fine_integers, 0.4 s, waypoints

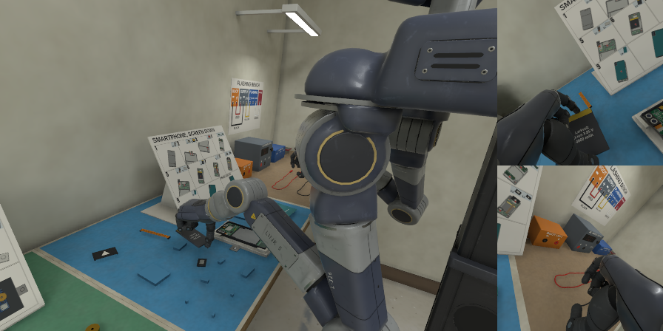R 482 -360 120, 32 -12 -94, 82 -46 34, 22, tips 17 21 106, 17 72 108, 6 44 75, -10 40 66, -21 39 60. L 437 169 61, 29 -6 -96, -93 -25 -26, 52, tips 15 0 124, 15 -89 125, 6 -45 63, -10 -43 56, -22 -41 51. Base. Camera -62 542 434, 64 -72 -28, -73 -68 8
48158,-36003,12049,24549,14604,3134,2171,1664,2125,10618,1695,7212,10774,597,4379,7453,-1007,3998,6640,-2099,3892,5991,43671,16948,6077,-23535,18399,-4054,5172,1458,-34,12446,1484,-8917,12531,601,-4494,6297,-993,-4317,5578,-2163,-4127,5105,0,0,0

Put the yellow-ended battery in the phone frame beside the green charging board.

48177,-35982,12015,24538,14602,3132,2174,1669,2104,10618,1696,7228,10780,598,4381,7464,-1023,4025,6623,-2142,3890,6028,41389,6900,5488,-25140,19038,-4664,3668,1572,-1057,12526,1547,-7927,12589,648,-4450,6301,-1026,-4263,5595,-2115,-4104,5162,-16,4,1
